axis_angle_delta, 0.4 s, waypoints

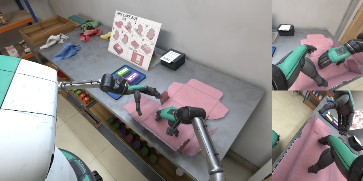R 501 3 815, 2 3 -100, 8 100 3, 96, tips 15 -12 122, 21 105 124, 4 106 125, -13 107 122, -28 104 102. L 496 93 908, 1 -70 -71, -100 -1 0, 96, tips 15 23 117, 21 -111 122, 4 -112 122, -12 -113 119, -28 -109 99. Base. Camera 137 -258 1510, 45 55 -71, 70 -70 -10

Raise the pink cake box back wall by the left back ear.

right position: 0.0 -0.2 -1.8; rotation: -0.78 0.60 -0.17 1.9; gripper: 8.8; thumb: 0.4 0.5 0.2; index: 0.0 0.0 0.0; middle: -0.3 0.0 0.1; ring: 0.0 -0.1 0.0; little: 0.0 0.0 0.0
left position: 10.3 0.8 0.4; rotation: 0.04 -1.00 -0.06 1.5; thumb: 0.0 -0.9 0.3; index: 0.0 0.7 0.4; middle: 0.0 0.3 0.1; ring: 0.0 0.6 0.3; little: 0.0 0.5 0.3
base: 0.0 0.0 0.0
